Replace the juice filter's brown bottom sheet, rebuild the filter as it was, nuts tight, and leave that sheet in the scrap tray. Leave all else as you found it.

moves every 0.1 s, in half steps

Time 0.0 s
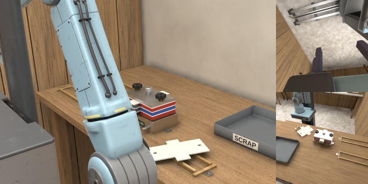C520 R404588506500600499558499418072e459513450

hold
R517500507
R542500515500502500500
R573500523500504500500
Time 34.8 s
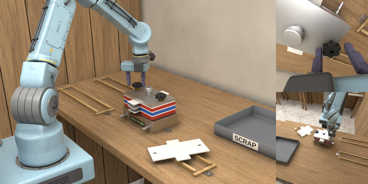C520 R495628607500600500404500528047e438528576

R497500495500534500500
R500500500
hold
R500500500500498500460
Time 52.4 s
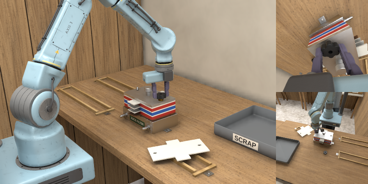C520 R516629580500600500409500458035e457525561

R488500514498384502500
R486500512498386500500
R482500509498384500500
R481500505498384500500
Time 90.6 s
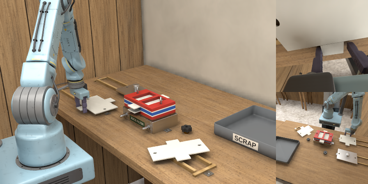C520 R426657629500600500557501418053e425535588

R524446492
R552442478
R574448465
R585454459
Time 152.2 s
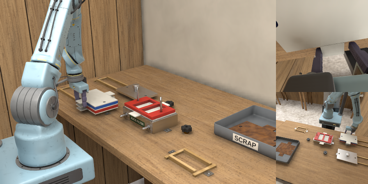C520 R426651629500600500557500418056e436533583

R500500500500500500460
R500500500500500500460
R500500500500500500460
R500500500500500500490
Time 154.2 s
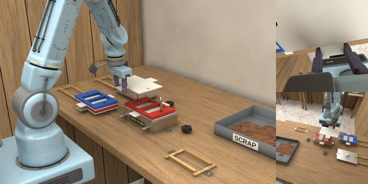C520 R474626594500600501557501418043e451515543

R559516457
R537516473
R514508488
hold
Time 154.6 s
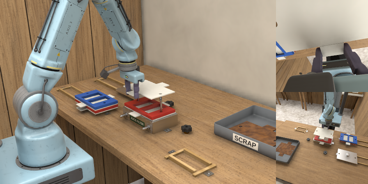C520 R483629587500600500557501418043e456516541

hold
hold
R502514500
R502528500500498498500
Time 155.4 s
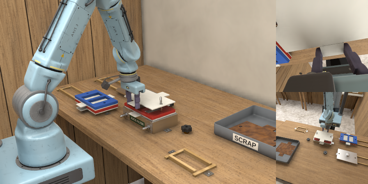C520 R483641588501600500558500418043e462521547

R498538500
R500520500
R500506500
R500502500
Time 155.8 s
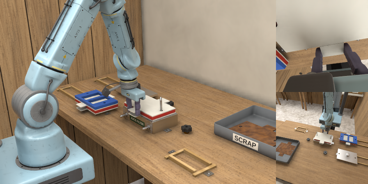C520 R483646587501600501558500418043e464524551

hold
hold
R500502500500500500510
hold
hold
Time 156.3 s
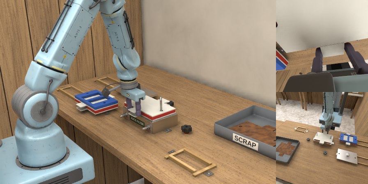C520 R483646588501600501558500418052e464524551

hold
R498488502
R497466504
R482460522
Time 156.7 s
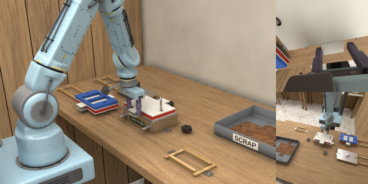C520 R482644588501600501558500418053e462522549

R460476550
R442494574
R435500583500500502500
R433502583e480514552
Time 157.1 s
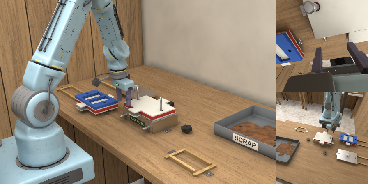C520 R471640602501600500557500418053e456522556

R432504585e480518554
R432506587
R434506585
R433508583500500500500
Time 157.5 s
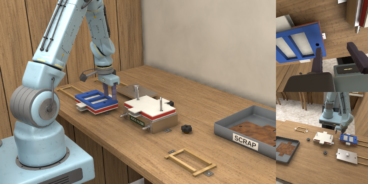C520 R457641620500600500557500418053e450527569

R433508583
R440510576
R455512558
R472508536
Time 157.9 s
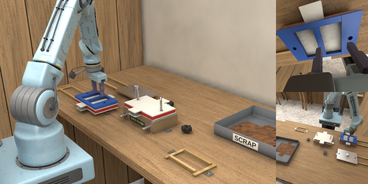C520 R444643635500600500557500418053e444532580

R487504518
hold
R500500498
hold
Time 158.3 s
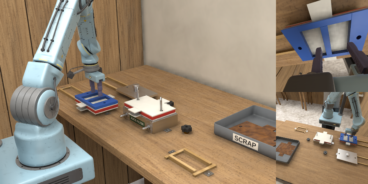C520 R442643638500600500557500418053e443533581

R501510496500500500477
R505530495
R505538495
R503532496
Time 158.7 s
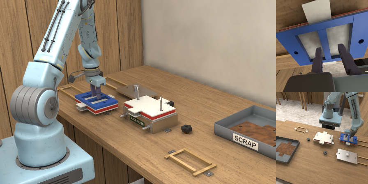C520 R443649637500600500557500418030e444536583

R501520496
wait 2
R500500500
hold
R500500500500500500470
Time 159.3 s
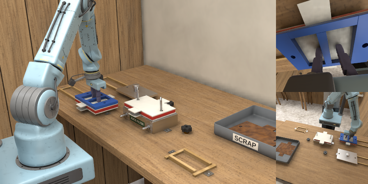C520 R443651636500600500557500418030e444537585

hold
hold
hold
hold
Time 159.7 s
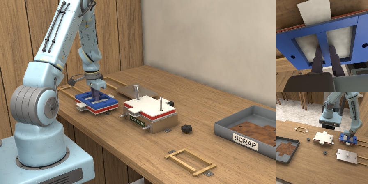C520 R443651636500600500557500418016e444537585

hold
R500492500
R500476500
R505452497
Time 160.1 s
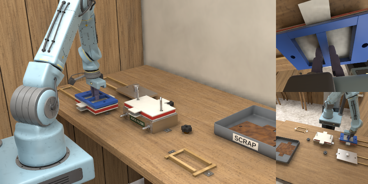C520 R443649636500600500557500418015e444536583

R513426492
R527418480
R546424467
R560438455e526466437
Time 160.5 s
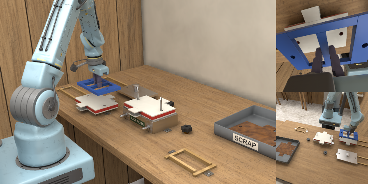C520 R449633632501600500557500418015e445527572

R571452448e528472438
R575466445
R578476443
R580484440
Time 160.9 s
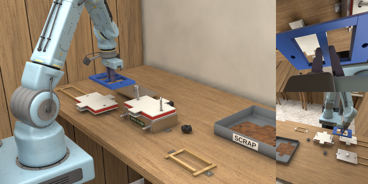C520 R465625620500600500558500418015e450521559

R580490440
R578494441
R580498440
R582504438
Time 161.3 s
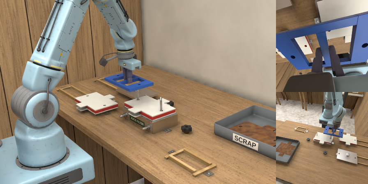C520 R482623607500600500558500418015e456520551

R580508442
R571510448
R555510458
R534508475
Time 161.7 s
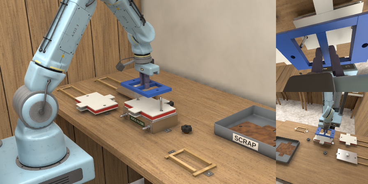C520 R498626596500600501557500418015e462521545

R514504490
hold
hold
hold
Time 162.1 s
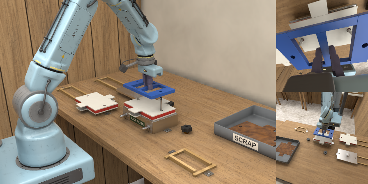C520 R499626595500600500557500418015e463521545

R500514500
R500528502
R500542502
R500548500
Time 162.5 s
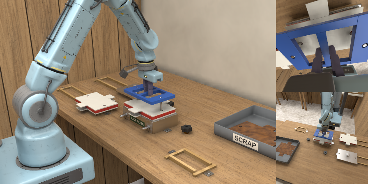C520 R499633595500600500558500418015e466524547

R500550500
R500546500
R500534500
R500520500
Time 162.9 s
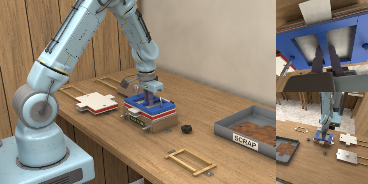C520 R500642595500600500557500418015e470528551

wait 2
R500502500
hold
R500502500500500500529
hold
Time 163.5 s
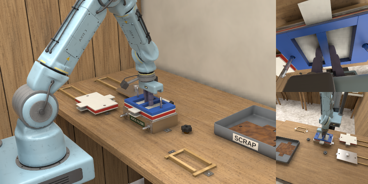C520 R499642595500600500557500418016e470528552

hold
hold
hold
hold
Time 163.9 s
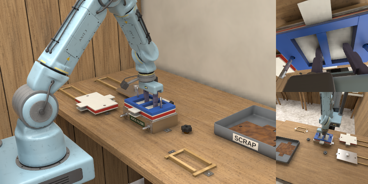C520 R499643595500600500557500418044e470529552

R500496500
R497480504
R491464509
R462470520
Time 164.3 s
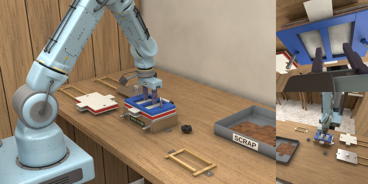C520 R498638596500600501557500418044e468527551

R432488532e468484513
R413500541e464490523
R408504544e461492530
R406506546
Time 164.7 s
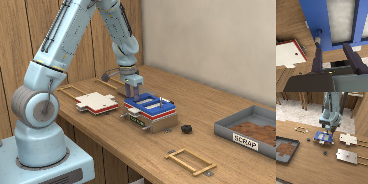C520 R482637604500600500557500418044e460524555

R408506544
R406506544
R406508544
R408510544
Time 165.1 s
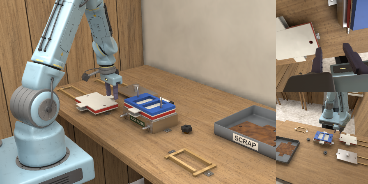C520 R459639614501600500557500418044e451524564

R408510544
R410510545
R408514544
R408518542
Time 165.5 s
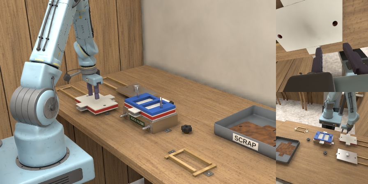C520 R439642624501600500557500418044e441526573

R410520543
R430520534
R454522521
R476514510
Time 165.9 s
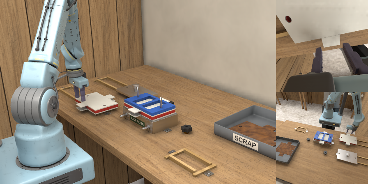C520 R425646630501600500557500418044e432530581

hold
hold
hold
hold
hold
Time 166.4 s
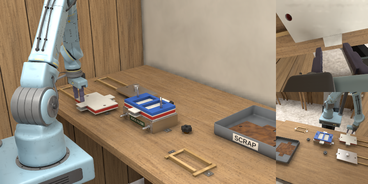C520 R425646630500600500557500418044e432530581

R502508498500500502512
R505518497
R505524497500498500500
R503526496
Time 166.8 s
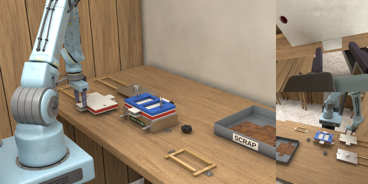C520 R426650630500600500558500419056e433532583

R503528496
R503526496
R500516498
hold
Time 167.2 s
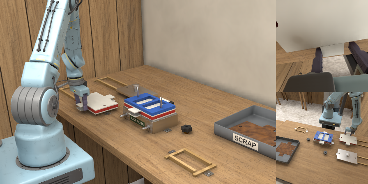C520 R426655629500600500558500419056e433535586

hold
R500500500500500500460
R500500500500500500460
R500500500500500500460
R500500500500500500460
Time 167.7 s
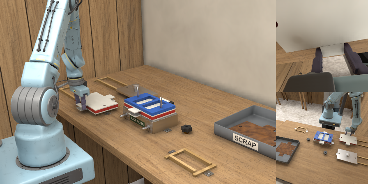C520 R426655629500600500558500419043e433535586

R500500500500500500490
R500500500500500500490
R500496500500500500490
R500484500
